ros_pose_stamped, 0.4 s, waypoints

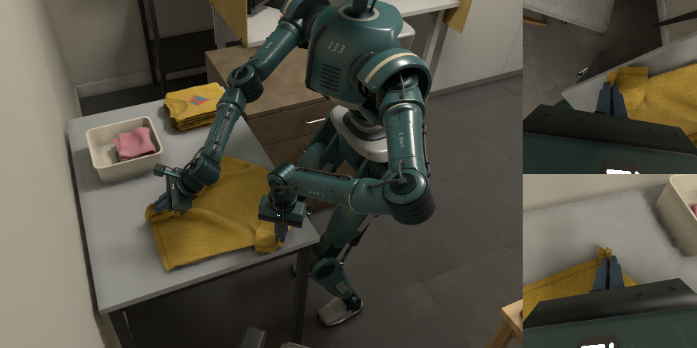R 621 56 64, 58 -37 -73, -23 -93 29, 4. L 348 259 38, 0 -1 -100, 79 -61 1, 3. Base. Camera 694 967 988, -28 -68 -68, -92 38 0
right_pose: {position: {x: 0.6209, y: 0.0559, z: 0.0636}, orientation: {x: 0.927, y: -0.060, z: 0.324, w: 0.178}}
right_gripper: {position: 0.0035}
left_pose: {position: {x: 0.3484, y: 0.2589, z: 0.0382}, orientation: {x: 0.898, y: 0.441, z: -0.001, w: 0.004}}
left_gripper: {position: 0.0031}
base: {forward: 0.0000, left: 0.0000, turn_left: 0.000}

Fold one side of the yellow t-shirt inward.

right_pose: {position: {x: 0.6210, y: 0.0387, z: 0.0415}, orientation: {x: 0.926, y: -0.058, z: 0.326, w: 0.181}}
right_gripper: {position: 0.0012}
left_gripper: {position: 0.0029}
